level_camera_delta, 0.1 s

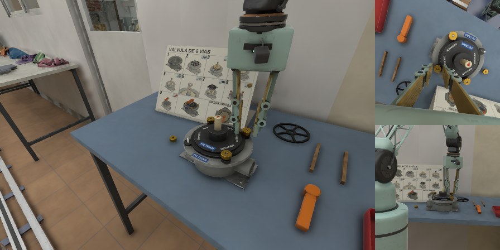R 149 283 422, 0 100 0, -93 0 37, 35. Base. Camera 406, -3 54 84, 100 6 0

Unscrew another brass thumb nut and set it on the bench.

R500500500500520500500 B500500500
